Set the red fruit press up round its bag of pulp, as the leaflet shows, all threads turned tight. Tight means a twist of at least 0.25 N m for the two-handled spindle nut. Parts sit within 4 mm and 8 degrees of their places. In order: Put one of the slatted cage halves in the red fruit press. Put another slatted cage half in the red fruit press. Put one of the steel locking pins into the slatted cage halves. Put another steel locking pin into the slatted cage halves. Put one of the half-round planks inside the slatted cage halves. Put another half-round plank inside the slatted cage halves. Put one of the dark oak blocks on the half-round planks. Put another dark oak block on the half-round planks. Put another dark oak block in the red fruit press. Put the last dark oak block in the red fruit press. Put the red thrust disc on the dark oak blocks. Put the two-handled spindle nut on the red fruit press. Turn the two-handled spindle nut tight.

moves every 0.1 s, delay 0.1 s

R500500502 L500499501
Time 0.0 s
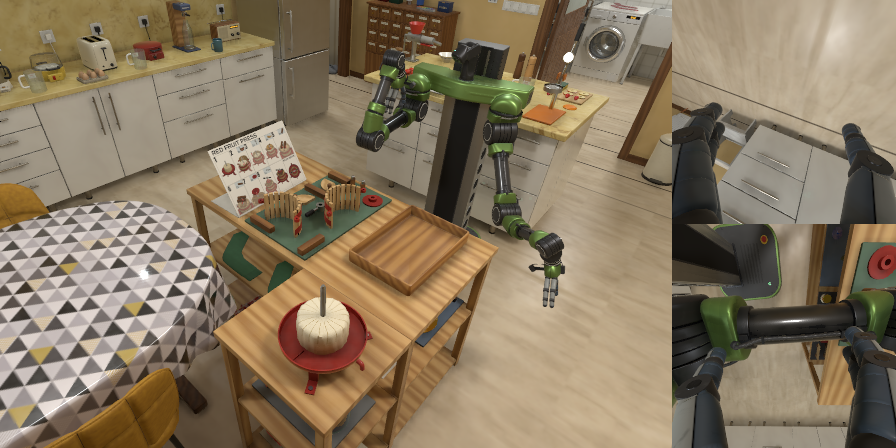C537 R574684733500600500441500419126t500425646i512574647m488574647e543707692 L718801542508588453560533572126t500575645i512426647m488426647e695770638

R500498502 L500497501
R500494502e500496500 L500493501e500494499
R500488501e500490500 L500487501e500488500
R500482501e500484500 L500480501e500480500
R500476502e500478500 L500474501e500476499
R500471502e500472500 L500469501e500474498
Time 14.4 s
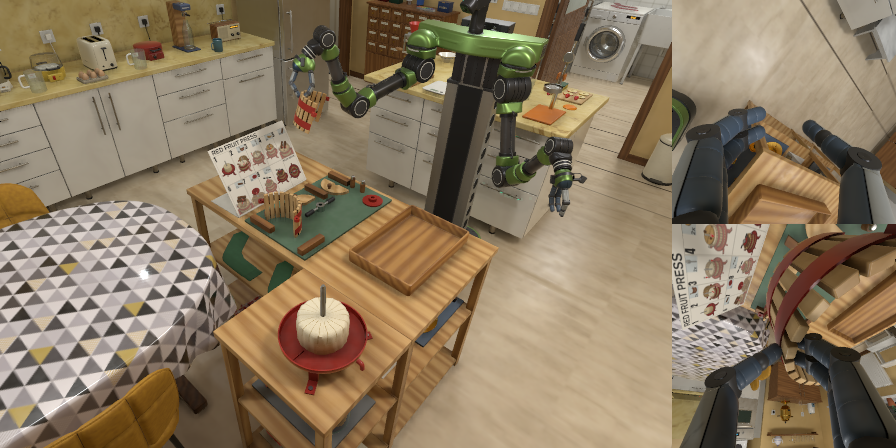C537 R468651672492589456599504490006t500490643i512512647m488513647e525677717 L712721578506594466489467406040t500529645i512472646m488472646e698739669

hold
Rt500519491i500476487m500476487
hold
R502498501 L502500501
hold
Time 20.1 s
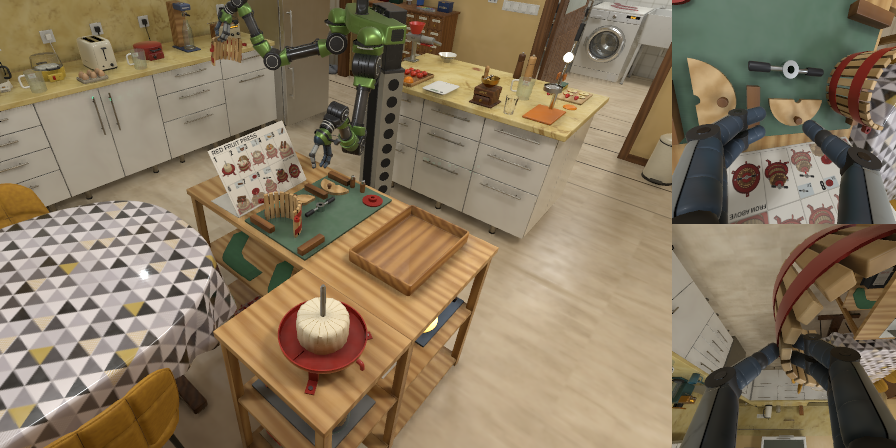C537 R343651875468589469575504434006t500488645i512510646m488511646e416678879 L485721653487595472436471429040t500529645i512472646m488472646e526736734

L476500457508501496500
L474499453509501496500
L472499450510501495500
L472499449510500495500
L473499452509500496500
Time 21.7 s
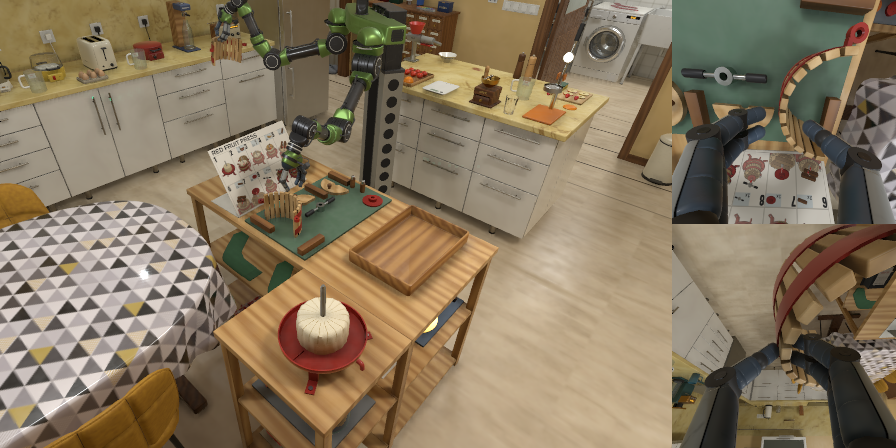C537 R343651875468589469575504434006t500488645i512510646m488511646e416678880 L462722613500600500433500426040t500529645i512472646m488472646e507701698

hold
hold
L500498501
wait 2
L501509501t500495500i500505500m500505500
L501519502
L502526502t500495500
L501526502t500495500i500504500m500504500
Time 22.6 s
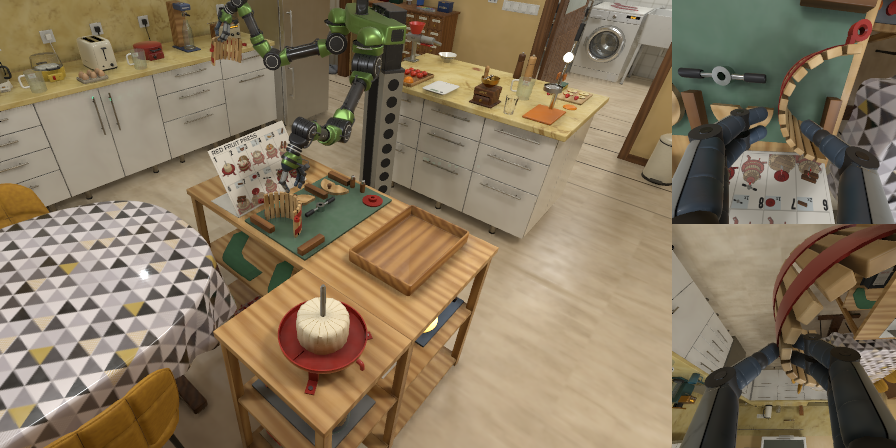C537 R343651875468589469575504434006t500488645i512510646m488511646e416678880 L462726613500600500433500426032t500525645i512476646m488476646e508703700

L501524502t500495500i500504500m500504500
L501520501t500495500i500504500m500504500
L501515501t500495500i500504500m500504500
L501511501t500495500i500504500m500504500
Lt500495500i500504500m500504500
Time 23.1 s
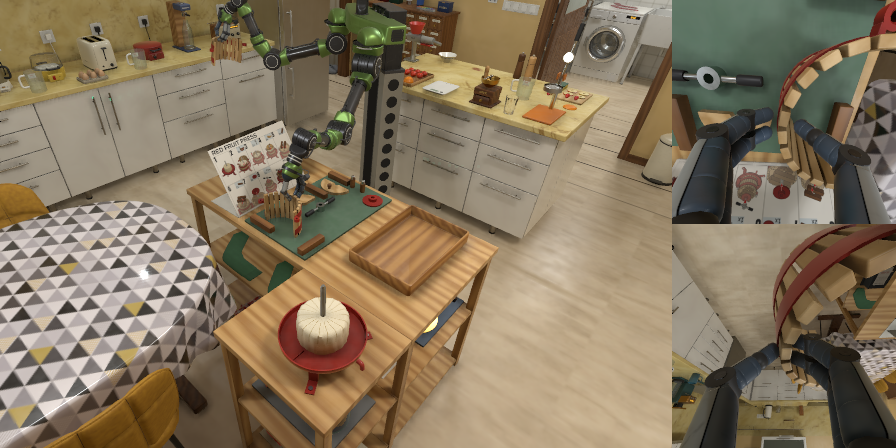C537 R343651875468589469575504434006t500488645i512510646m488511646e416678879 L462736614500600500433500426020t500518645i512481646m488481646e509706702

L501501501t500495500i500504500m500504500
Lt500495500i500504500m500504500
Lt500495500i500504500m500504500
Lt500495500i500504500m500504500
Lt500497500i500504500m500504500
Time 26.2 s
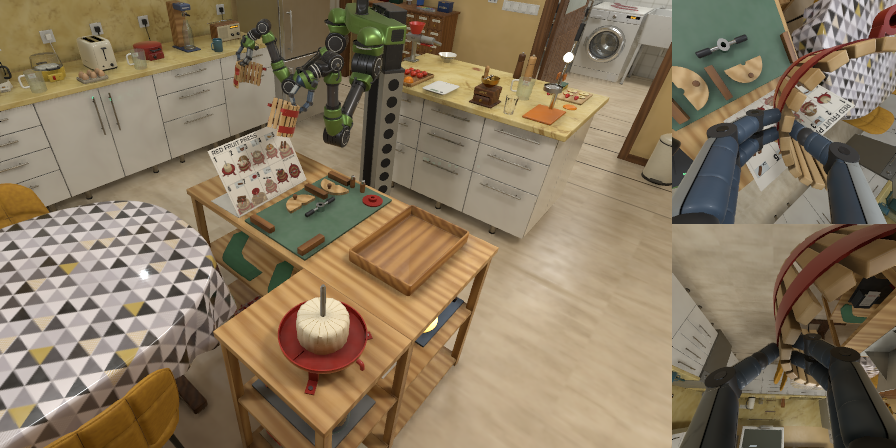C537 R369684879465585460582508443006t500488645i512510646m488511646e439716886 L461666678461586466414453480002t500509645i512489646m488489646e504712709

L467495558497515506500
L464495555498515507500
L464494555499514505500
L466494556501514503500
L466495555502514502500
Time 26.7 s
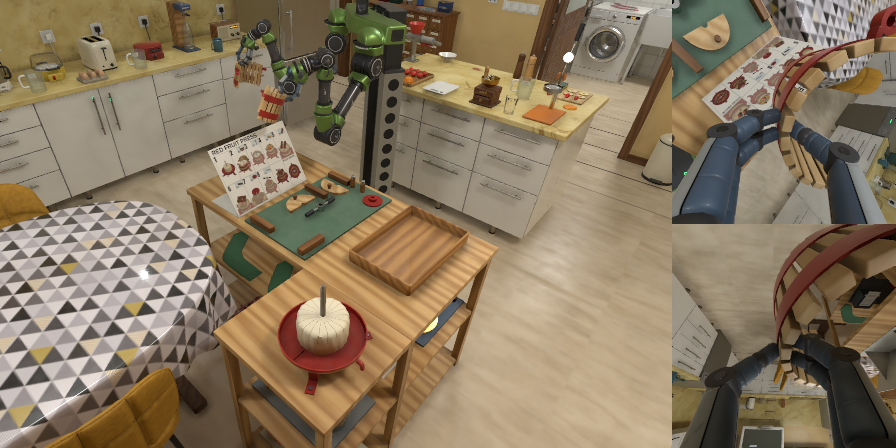C537 R369684879465585460582508443006t500488645i512510646m488511646e439716886 L445664703449582473415447500002t500509645i512489645m488489645e492714720

L464495554502514502500
L467494554502514503500
L472494557501513502500
L478494560501513502500
L481494562501513501500
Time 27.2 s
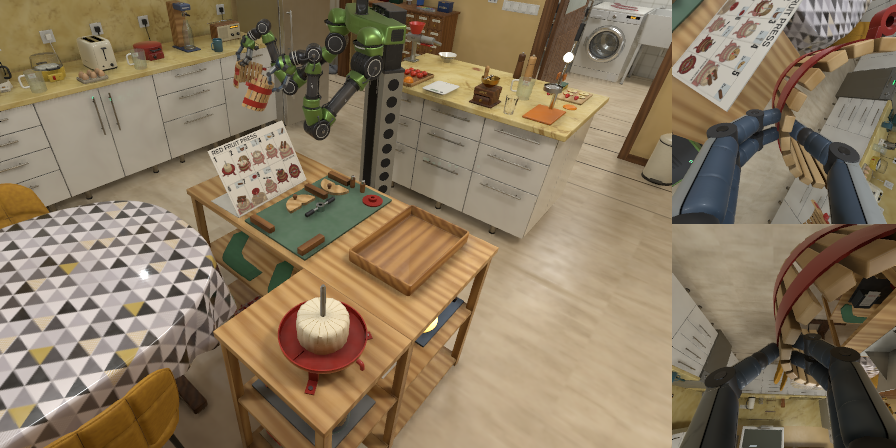C537 R369684879465585460582507443006t500488645i512510646m488511646e439716886 L430663728443581487418445516002t500509645i512489645m488489645e480713734

L480494562501513502500
L479494561501513502500
L479495561501513500500
L480494560501514498500
L475493558500514495500
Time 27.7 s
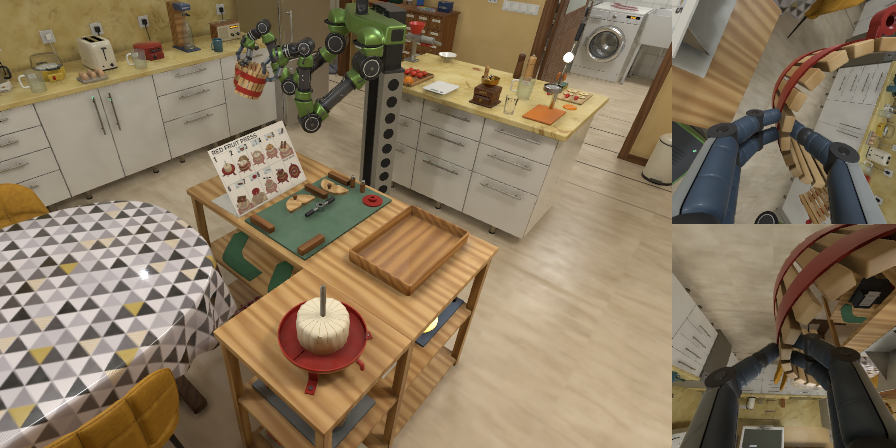C537 R369684879465585460582507443006t500488645i512510646m488511646e439716886 L422661753442581498422445530002t500509645i512489645m488489645e473711748

L468491553499514494500
L458489546497514492500
L451486538496514490500
L444484528495514489500
L441483520495514489500
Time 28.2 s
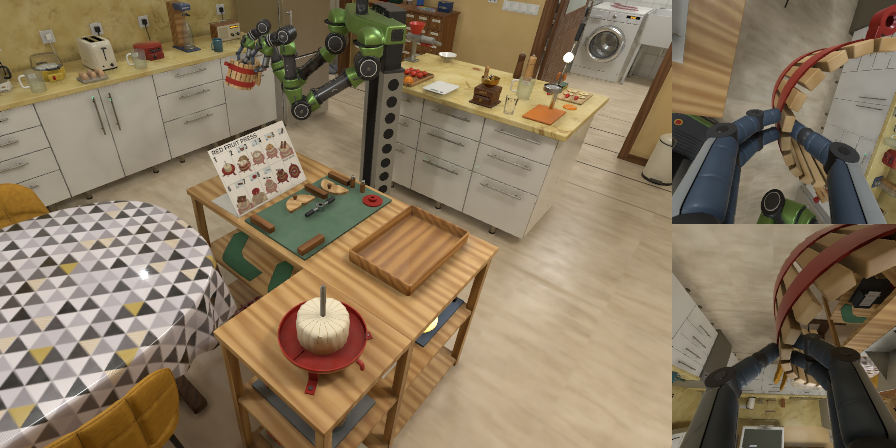C537 R368684879465585460582507443006t500488645i512510646m488511646e439716886 L401657776456590506424459550002t500509645i512489645m488489645e459698765

L443483514496513490500
L448483511496512490500
L461486508497509491500
Rt500521490i500479489m500476486 L474489504498506492500
L486493501499503495500
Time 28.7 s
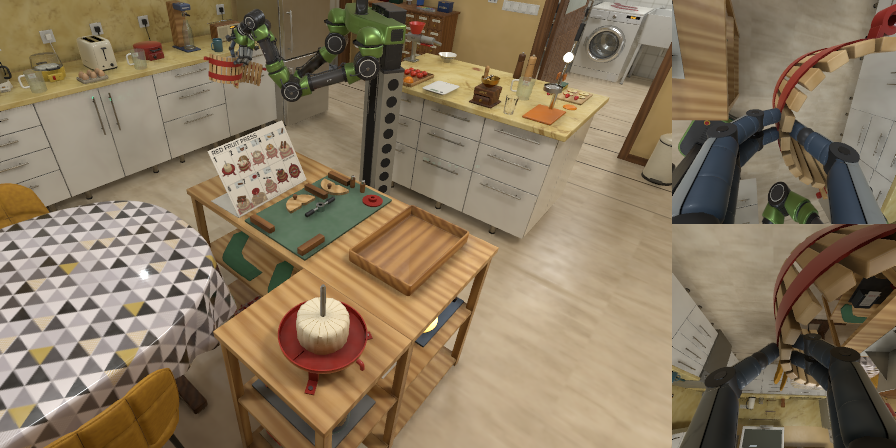C537 R368684879465585460582507443006t500488645i512510646m488511646e439716886 L380652782473596506428476565002t500509645i512489645m488489645e450677768

L493495499500502497500
hold
hold
hold
hold
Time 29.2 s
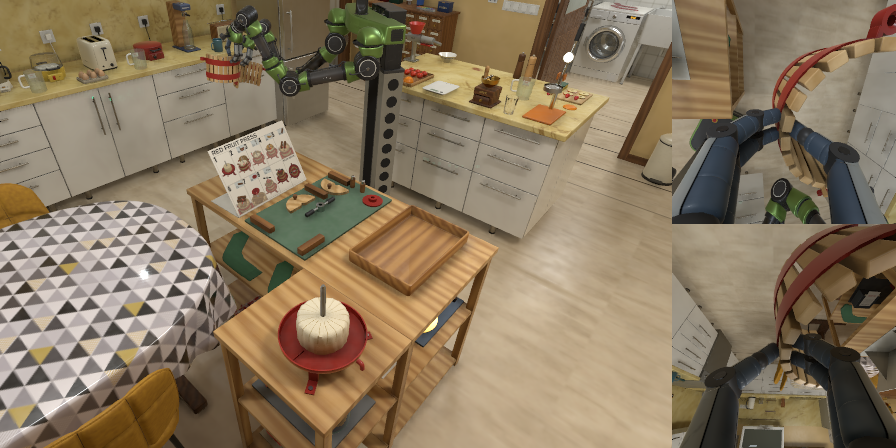C537 R369684879465585460582507443006t500488645i512510646m488511646e439716886 L378651782477597506428478566002t500509645i512489645m488489645e449674768

hold
hold
L503498497
hold
hold
L503498499
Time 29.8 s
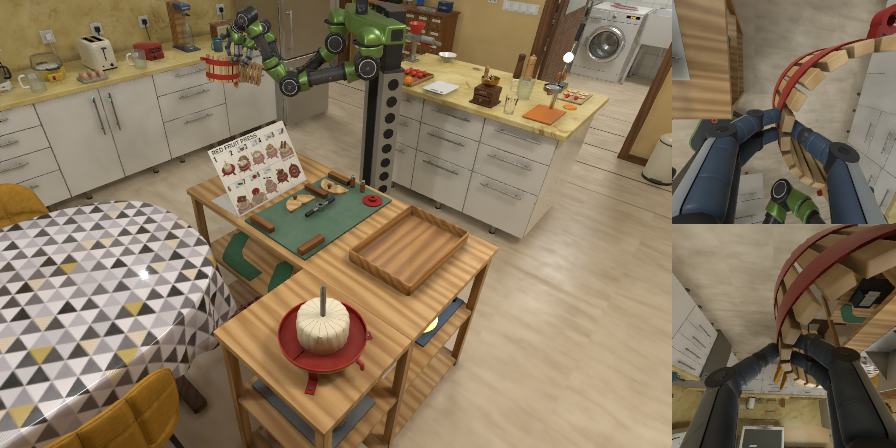C537 R369684879465585460582507443006t500488645i512510646m488511646e439716886 L378651782476597506428478566002t500509645i512489645m488489645e449674768

hold
hold
B500501500
B498503500
B496507500
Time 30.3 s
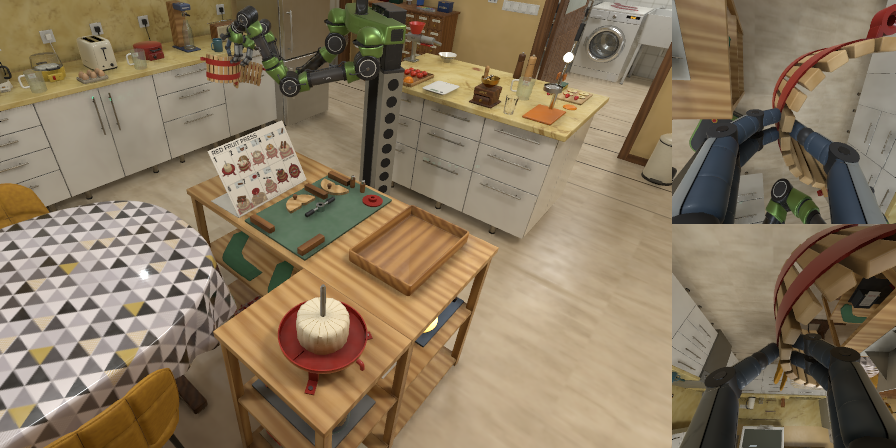C537 R369684879465585460582507443006t500488645i512510646m488511646e439716886 L378651782477597506428478566002t500509645i512489645m488489645e450674767

B494511500
B491516500
B489520500
B487524500
B485527500
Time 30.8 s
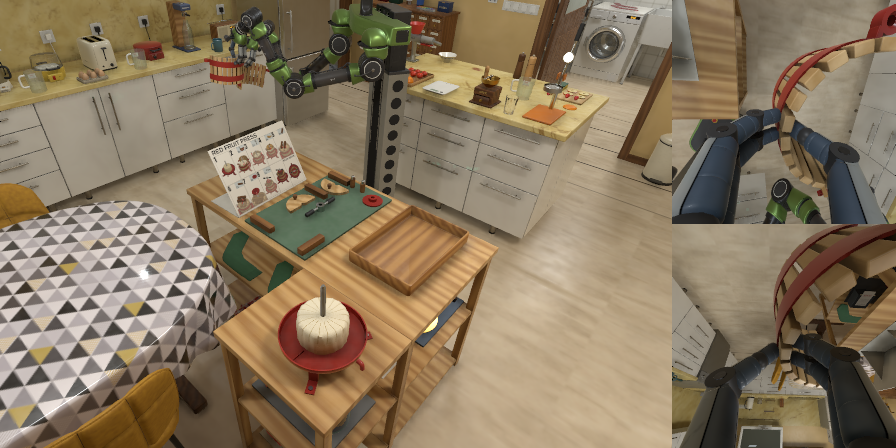C537 R376684872465585460582507443006t500488645i512510646m488511646e447716879 L386651774477597506428478566002t500509645i512489645m488489645e457674760

B483531500
B481535500
B479539500
B477542500
B475545500
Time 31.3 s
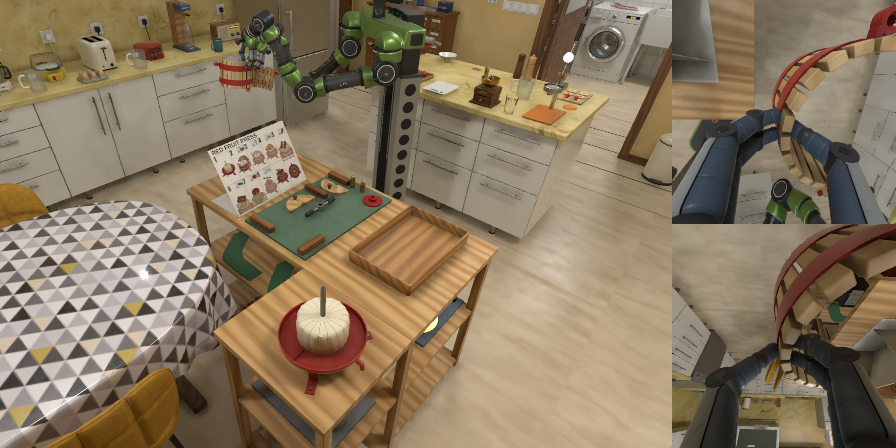C537 R392684857465585460582507443006t500488645i512510646m488511646e463716864 L402651760477597506428478566002t500509645i512489645m488489645e473674746

B473548500
B472550500
B471553500
B469556500
B468558500
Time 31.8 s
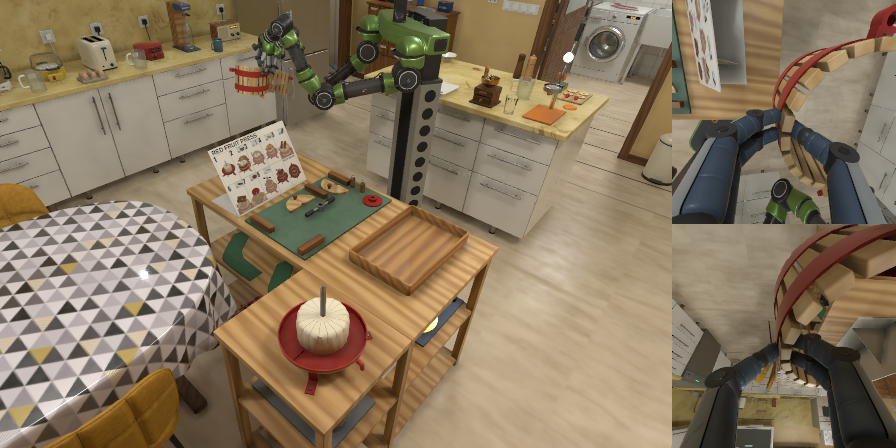C537 R415684836465585460582507443006t500488645i512510646m488511646e486716843 L425651739477597506428478566002t500509645i512489645m488489645e496674725

B467560500
B466562500
B465564500
B464565500
B463566500
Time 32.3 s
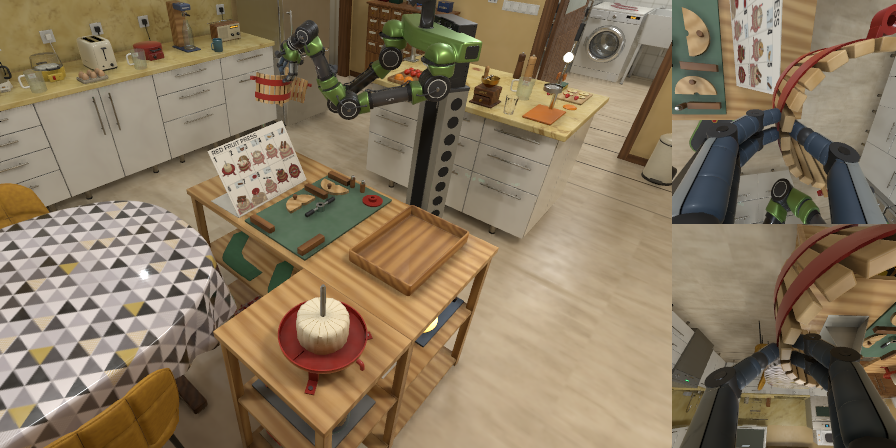C537 R443684810465585460582507443006t500488645i512510646m488511646e513716817 L453651713477597506428478566002t500509645i512489645m488489645e524674699

B463566500
B463567500
B463568500
B463568500
B463567500
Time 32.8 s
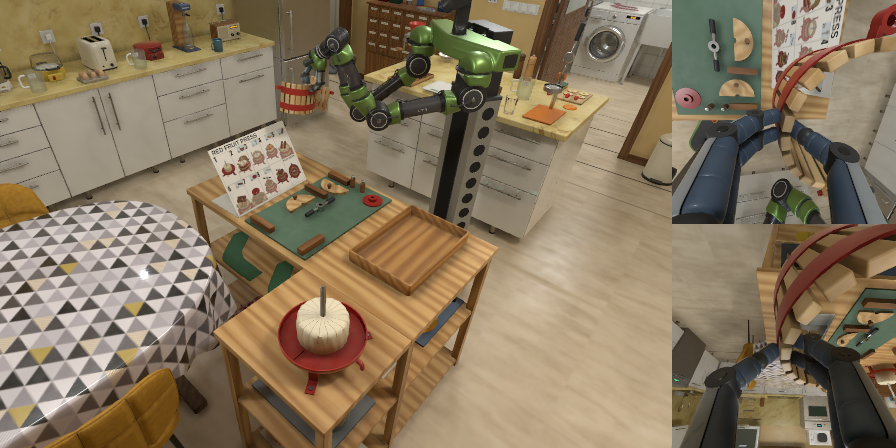C537 R473684783465585460582507443006t500488645i512510646m488511646e544716789 L483651685477597506428478566002t500509645i512489645m488489645e554674671

B463567500
B463566500
B464565500
B465564500
B465563500
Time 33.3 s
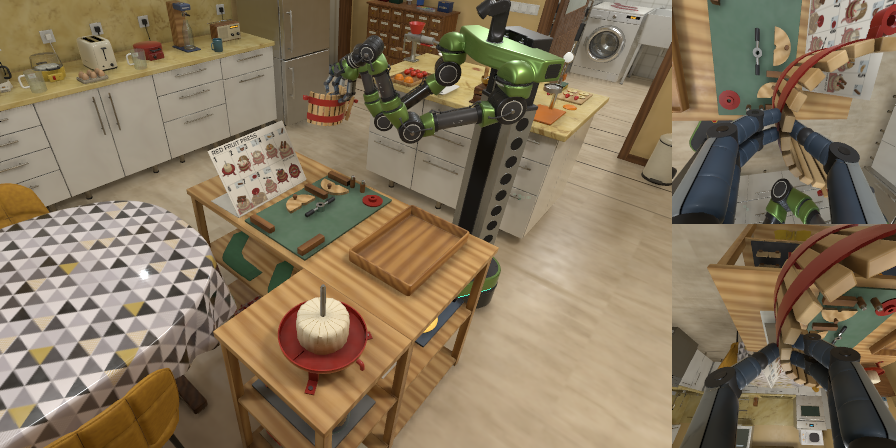C537 R503684756465585460582507443006t500488645i512510646m488511646e573716762 L513651658476597506428478566002t500509645i512489645m488489645e584674644

B466561500
B467559500
B469557500
B470555500
B472552500
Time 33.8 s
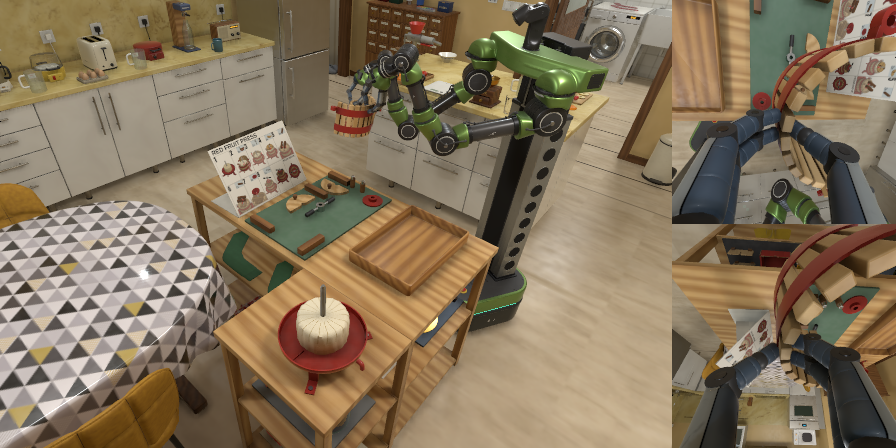C537 R529684731465585460582507443006t500488645i512510646m488511646e599716738 L539651634476597506428478566002t500509645i512489645m488489645e610674620

B473549500
B474546500
B476543500
B478540500
B480536500
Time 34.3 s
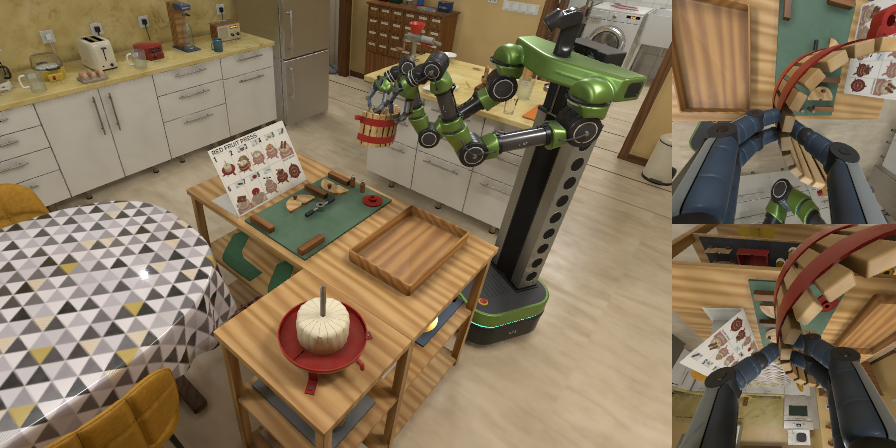C537 R549684713465585460582508443006t500488645i512510646m488511646e619716720 L559651615476597506428478566002t500509645i512489645m488489645e630674601

B482533500
B484529500
B486525500
B488521500
B490518500
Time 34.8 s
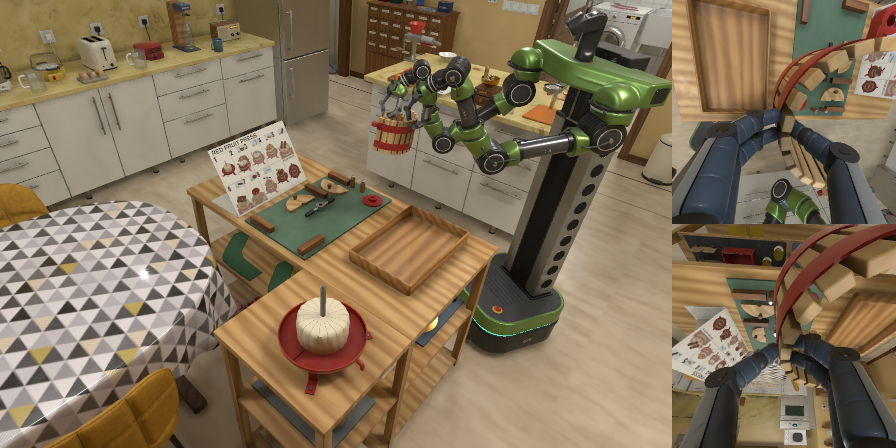C537 R562684701465585460582508443006t500488645i512510646m488511646e632716708 L572651603476597507428478566002t500509645i512489645m488489645e643674590

B493514500
B495509500
B497505500
B499503500
B501507500
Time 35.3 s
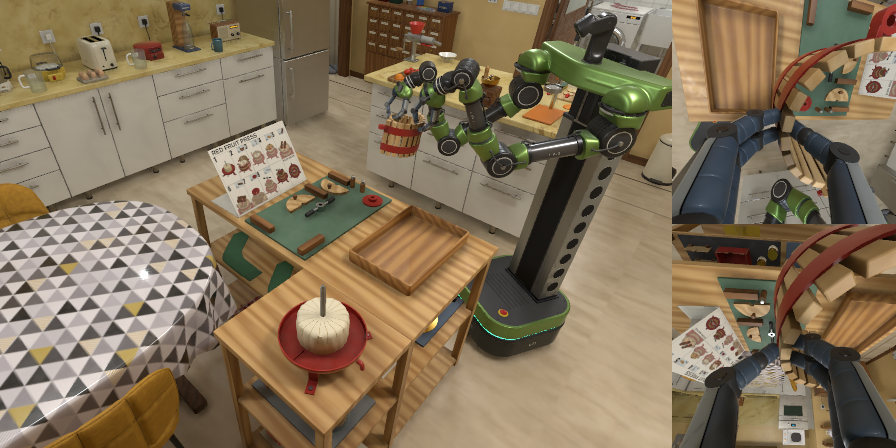C537 R566684698465585460582507443006t500488645i512510646m488511646e636716704 L575651600476597506428478566002t500509645i512489645m488489645e646674586

B501515499
B501524498
B501533497
B502541497
B502548496
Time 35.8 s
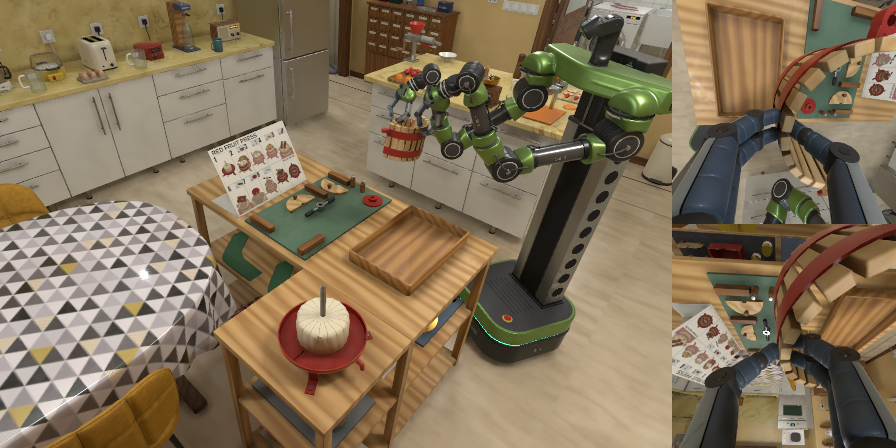C537 R570684686465585460582507443006t500488645i512510646m488511646e640716691 L579651588477597507429478567002t500509645i512489645m488489645e650674573

B502554496
B502559495
B503563495
B503567495
B503570495
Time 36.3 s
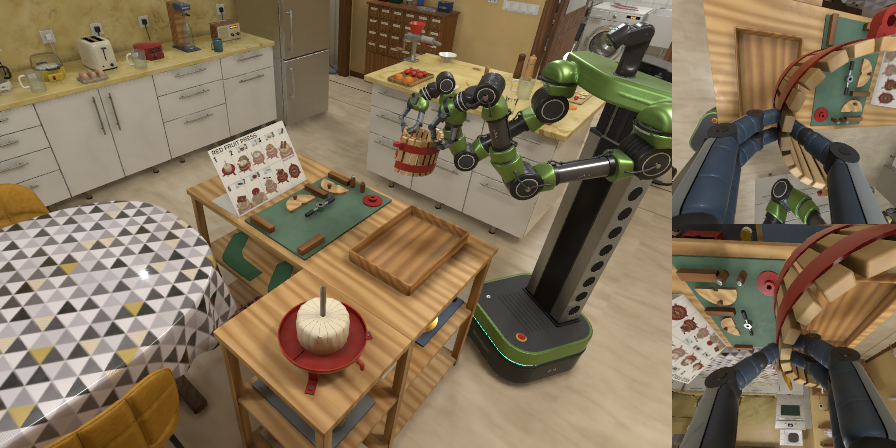C537 R578684661464585461581507441006t500488645i512510646m488511646e647716669 L586651563477597507430478568002t500509645i512489645m488489645e655674551

B503572495
B504572494
B504572494
B503570495
B503567495
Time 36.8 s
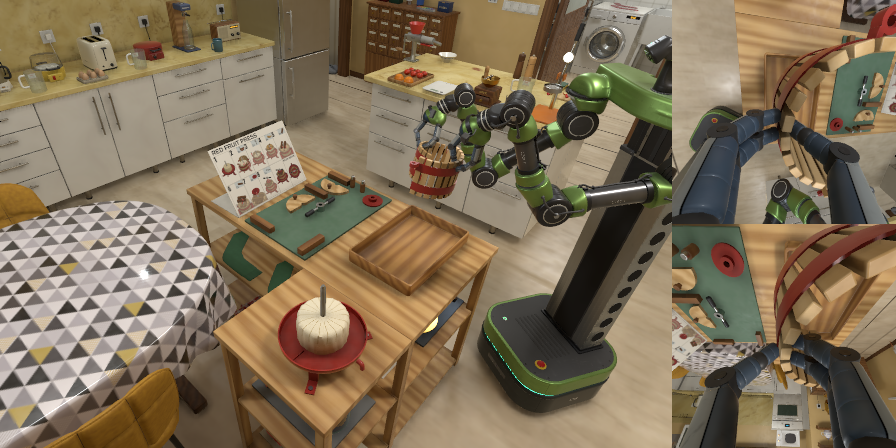C537 R589684624463585462579507440006t500488645i512510646m488511646e660716628 L595651526477597508431478569002t500509645i512489645m488489645e665674509

B503562495
B503558495
B502552496
B502546497
B502538497
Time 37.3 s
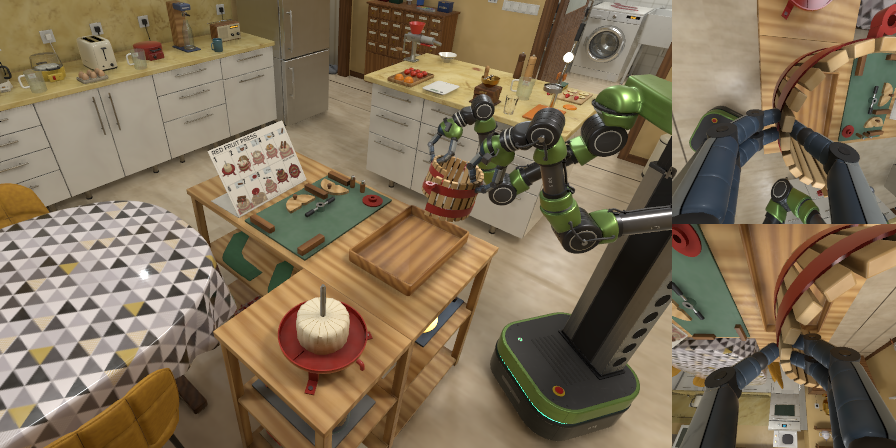C537 R597684598462585463578508438006t500488645i512510646m488511646e668716601 L601651499477597508433478570002t500509645i512489645m488489645e671674482

B501531498
B501522498
B500514499
hold
hold
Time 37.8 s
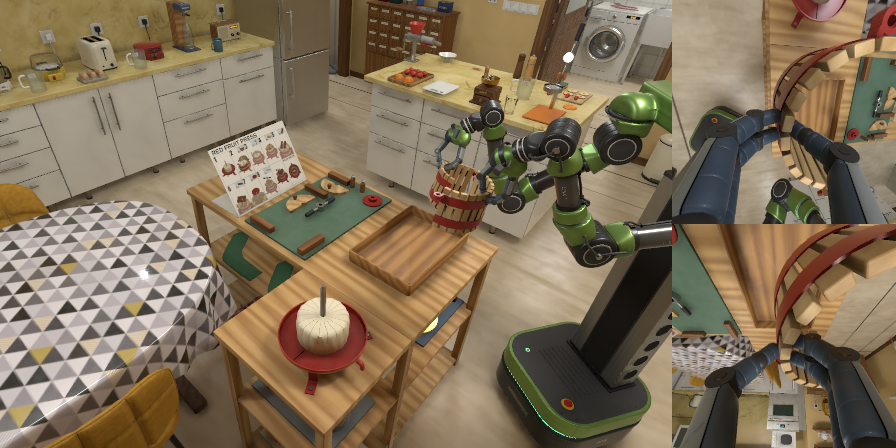C537 R600684588462585463578508438006t500488645i512510646m488511646e670716591 L603651490477597508433478571002t500509645i512489645m488489645e673674472

Rm500477488
hold
hold
hold
hold
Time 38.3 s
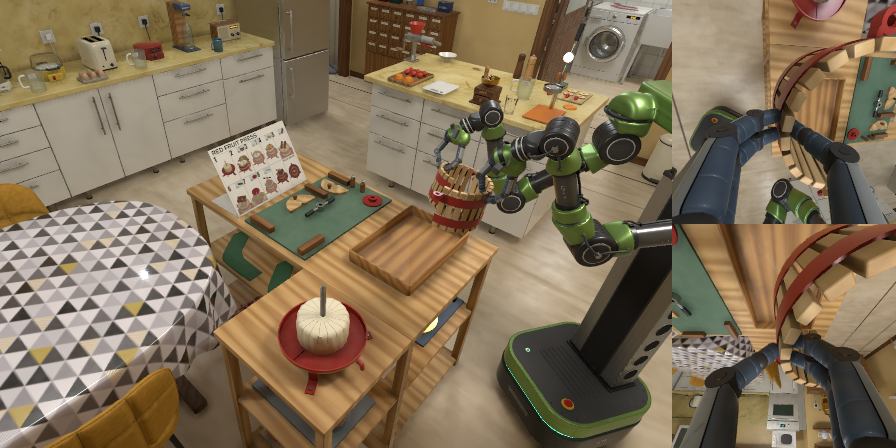C537 R600684589462585463578507438006t500488645i512510646m488511646e670716591 L603651491477597508433478571002t500509645i512489645m488489645e673674472

hold
hold
hold
B504502500
B510504501
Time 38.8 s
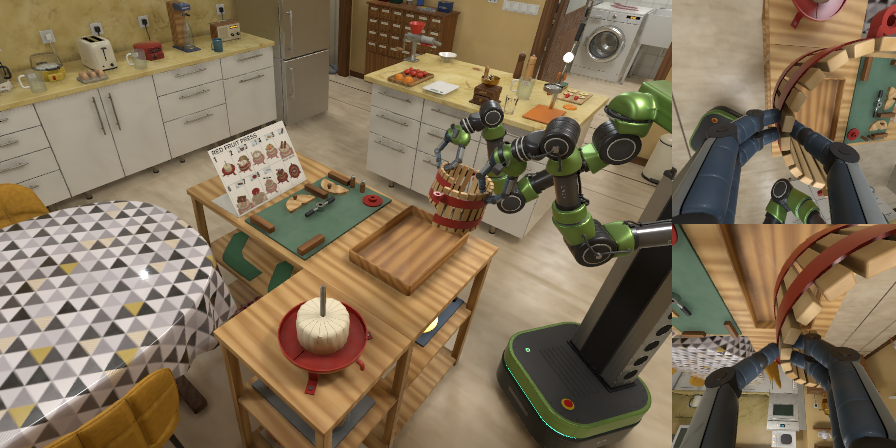C537 R600684589462585463578507438006t500488645i512510646m488511646e670716591 L603651491477597508433478571002t500509645i512489645m488489645e673674472

B517507501
B523510502
B529514502
B535516503
B540518503
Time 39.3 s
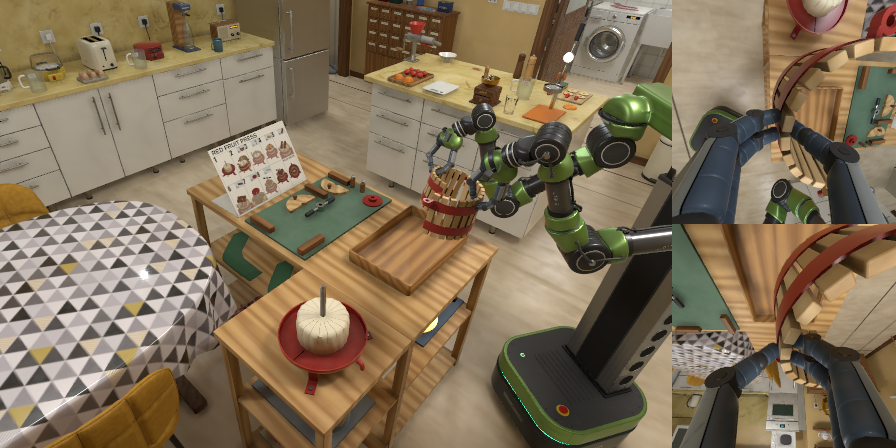C537 R588684578463585462579507439006t500488645i512510646m488511646e658716581 L592651480477597508432478570002t500509645i512489645m488489645e662674462

B544520504
B548522504
B551523504
B554524504
B556525504
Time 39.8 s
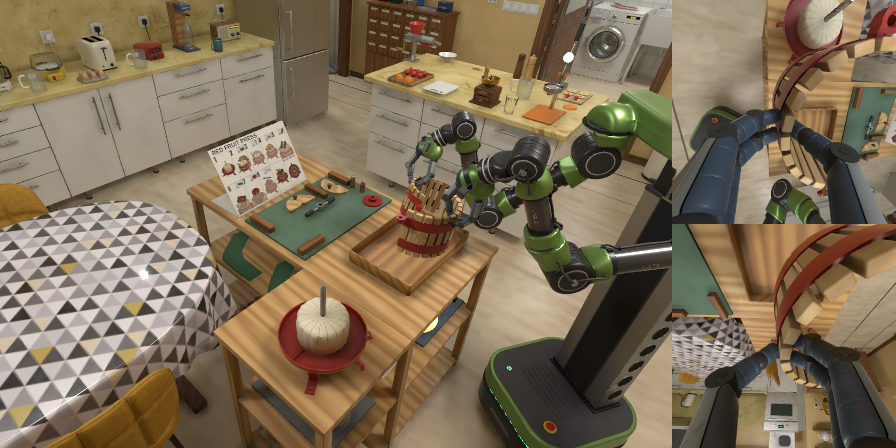C537 R565684558463585462579507440006t500488645i512510646m488511646e635716561 L570651460477597507431478569002t500509645i512489645m488489645e641674443

B557525504
B556525504
B555525505
B554524505
B552523504
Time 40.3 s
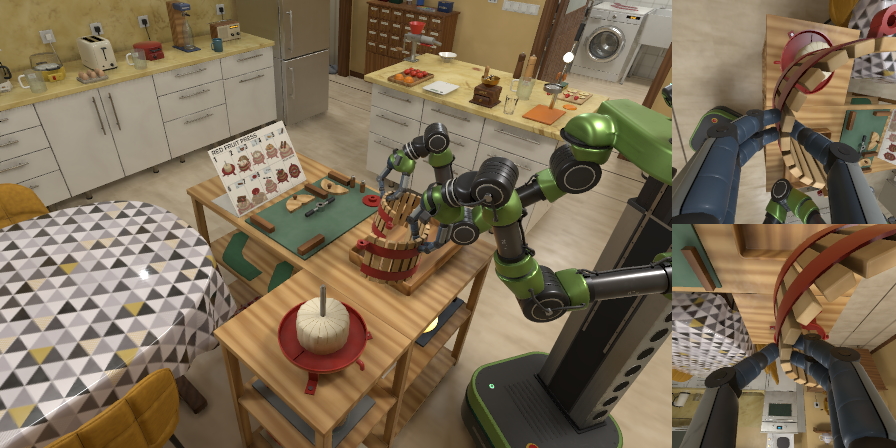C537 R539684534464585461580507441006t500488645i512510646m488511646e609716539 L546651436477597507430478568002t500509645i512489645m488489645e617674420

B548522503
B544520503
B540518503
B535516503
B529513503
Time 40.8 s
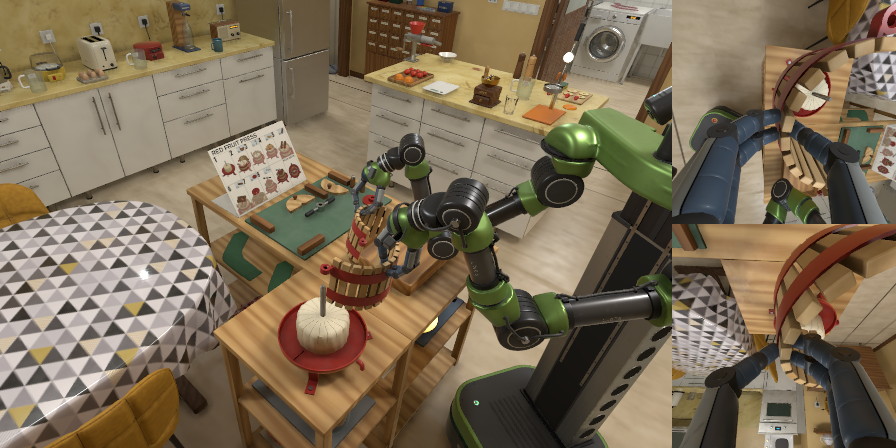C537 R519684515464585461581507442006t500488645i512510646m488511646e590716521 L528651418477597507429478567002t500509645i512489645m488489645e599674403

B523510502
B517508501
B511505500
hold
hold
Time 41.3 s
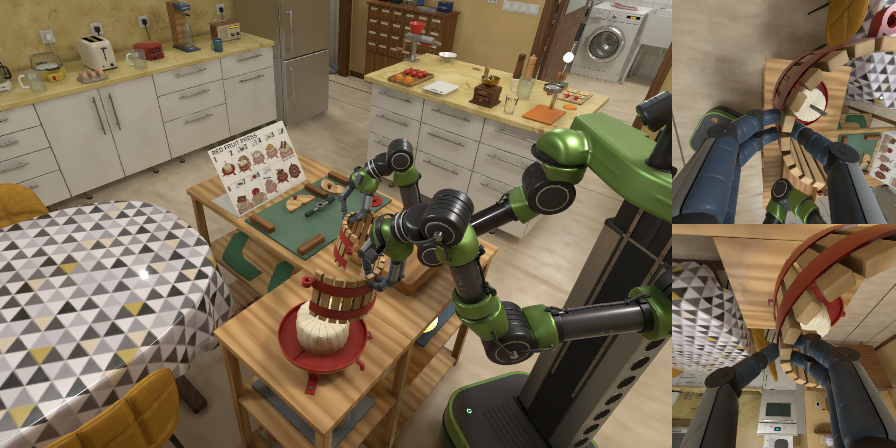C537 R513684509464585461581507442006t500488645i512510646m488511646e583716515 L521651411477597507429478567002t500509645i512489645m488489645e592674397

hold
hold
hold
L501501498
L501508503
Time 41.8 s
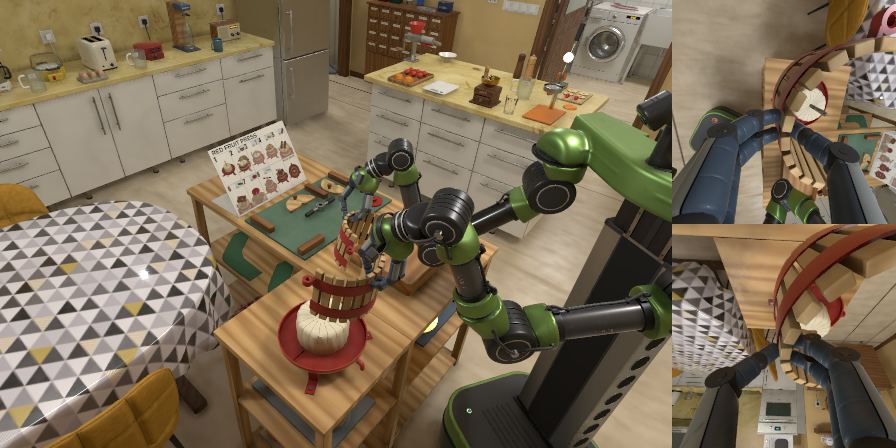C537 R513684509464585461581507442006t500488645i512510646m488511646e583716515 L521651411477597507429478567002t500509645i512489645m488489645e592674396

L500519509501500499500
L498532515501500498500
L497542519501500497500
L495549523501499498500
L494553525501499498500
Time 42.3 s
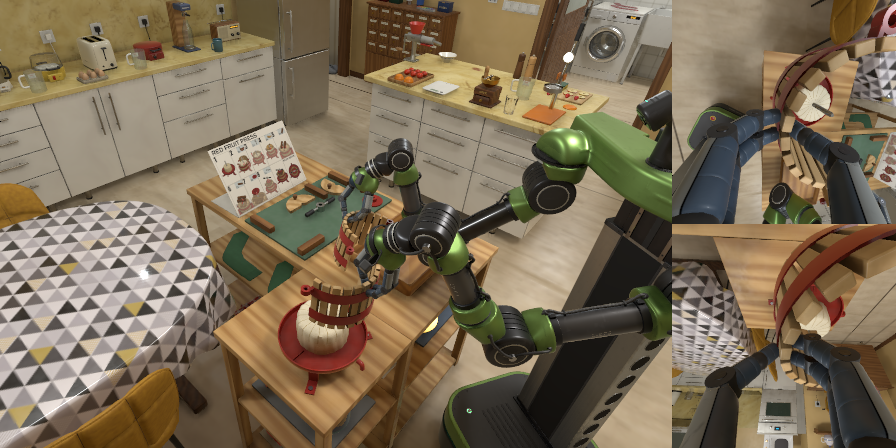C537 R513684509464585461581507442006t500488645i512510646m488511646e583716515 L520666418480598508428480567002t500509645i512489645m488489645e596684401

L494556527501499498500
L495557527501500497500
L495558525501500498500
L495558523501500498500
L496557519501499498500
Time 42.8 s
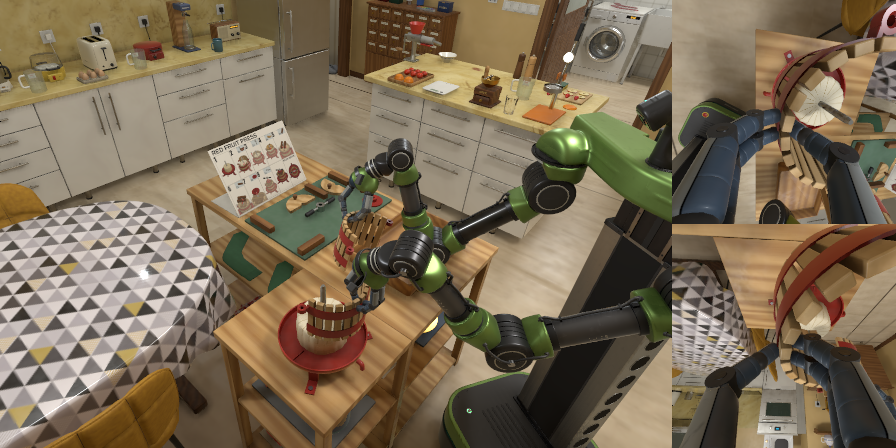C537 R513684509464585461581507442006t500488645i512510646m488511646e583716515 L516692430484598508427483566002t500509645i512489645m488489645e603698407

L498555516
L499548511501500499500
Ri500480490m500477487 L500540508
L500528504501500500500
L501518502
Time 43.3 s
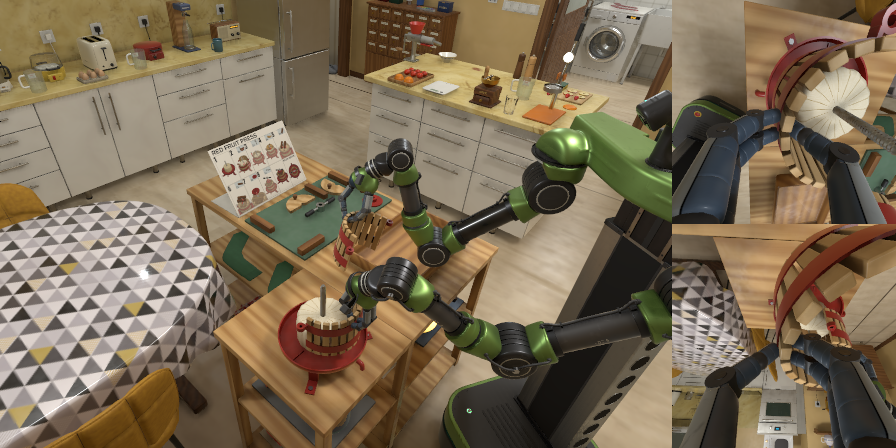C537 R513684509464585461581507442006t500488645i512510646m488511646e583716515 L515714435487599509426484566002t500509645i512489645m488489645e609707408

L501508501
L502502500
hold
hold
L502500502500500500500
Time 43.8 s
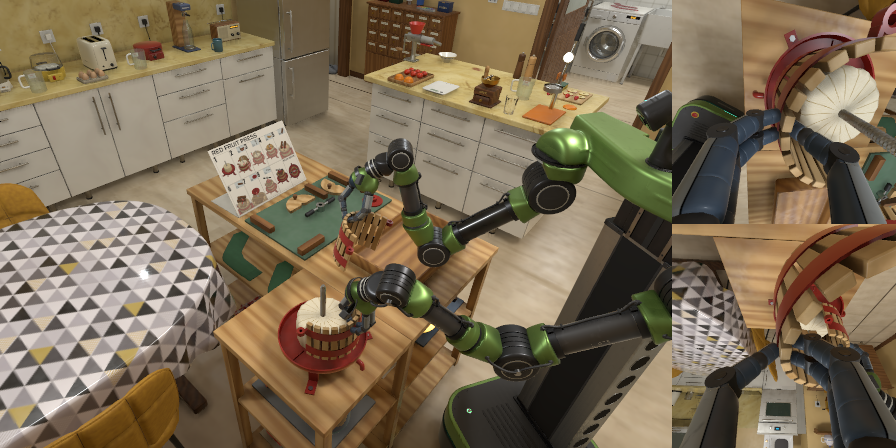C537 R513684509464585461581507442006t500488645i512510646m488511646e583716515 L515716436487599509426484566002t500509645i512489645m488489645e610708409

L502503505500500499500
L501508507
L498511507
L496515507500500500500
L495516507
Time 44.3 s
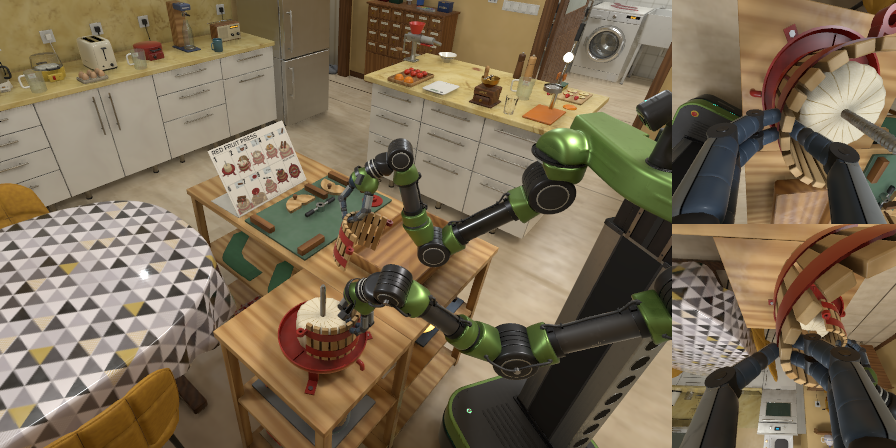C537 R513684509464585461581507442006t500488645i512510646m488511646e583716515 L514721438488599509426486566002t500509645i512489645m488489645e610708410

L494512506
L495507505
L496503504
L498501503
L499500502
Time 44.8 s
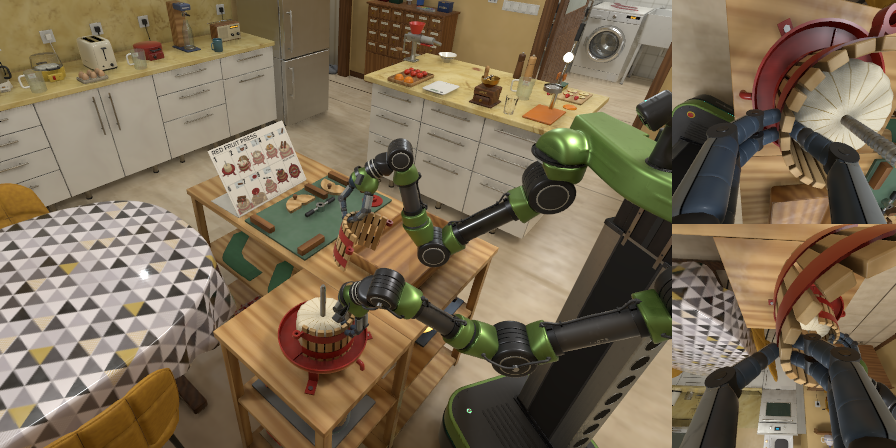C537 R513684509464585461581507442006t500488645i512510646m488511646e583716515 L511725441489599509426486566002t500509645i512489645m488489645e609707411

hold
Lt500476487m500520491
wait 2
R491501497500500498500 L501501499500500500500t500487494i500509496m500510496
R479504493500500497500 Lt500500499i500501500m500501500
R466508487499500495500 Lt500501500i500499500m500499500
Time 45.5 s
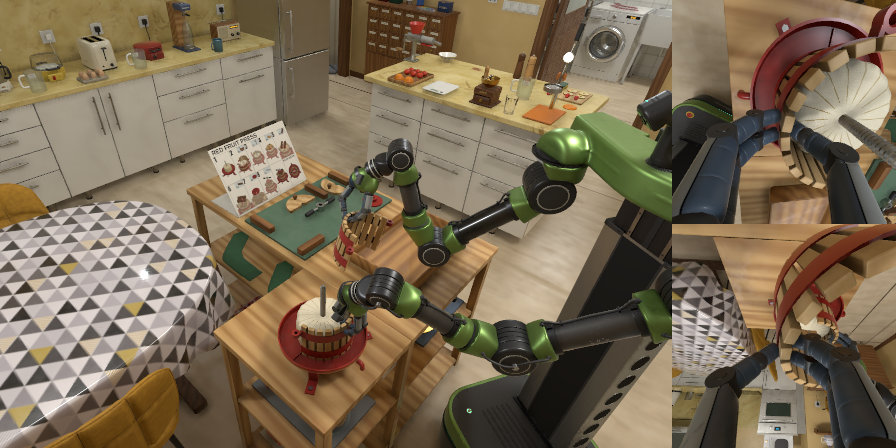C537 R511684509465585461581506442006t500488645i512510646m488511646e582715514 L511725441488599509426486566003t500510645i512489645m488489646e609706411

R457511480499500494500 L501500500t500502500i500497500m500497500
R452513473499500492500 L501494500t500503500i500496500m500496500
R450513466500500491500 L502486500t500510500i500492500m500492500
R450512461500501491500 L502480499t500515500i500485500m500485500
R451512458500501491500 L502477499t500513500i500489501m500489501
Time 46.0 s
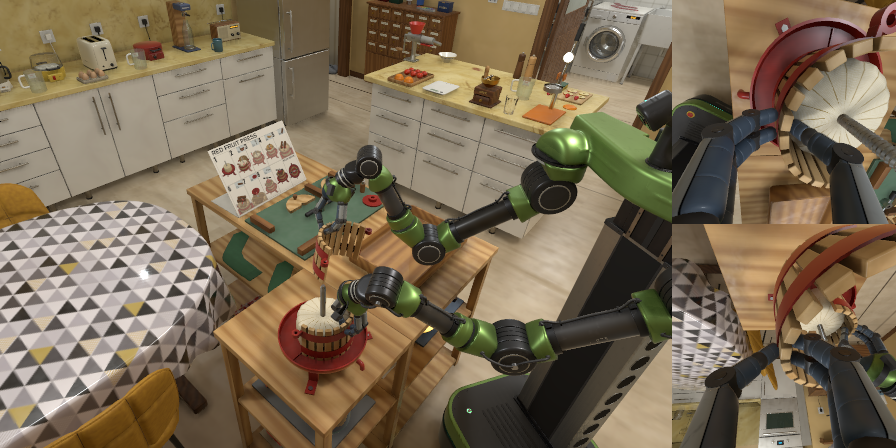C537 R491691498476588460582496443006t500488645i512510646m488511646e573705507 L511723442489599509426486566017t500517645i512483646m488483646e608705411

R454516457500501491500 L502474499
R459522458500500491500 L502471499
R470533462500500491500 L502473499
R482541468499501492500 L502479499
R495542477499501494500 L502488500
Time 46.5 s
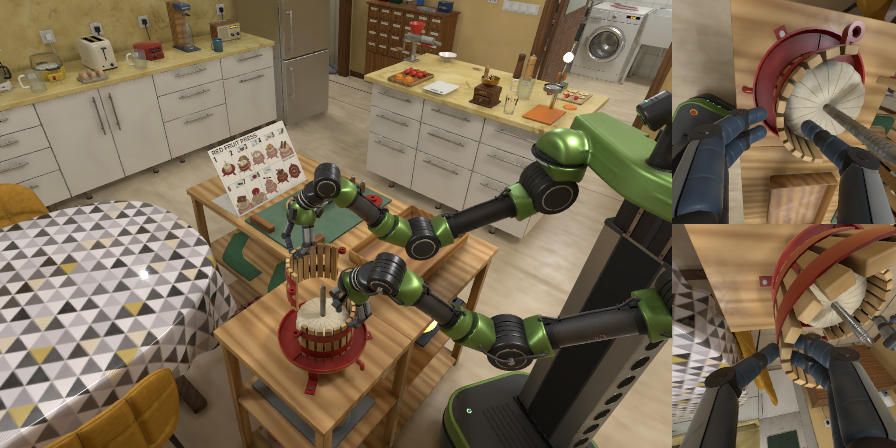C537 R473702481490591460580484443006t500488645i512510646m488511646e566693497 L511712441488599509426486566037t500528645i512474647m488474647e605701412

R503537486500501496500
R507528492500500497500
R507519495
R505509497
hold
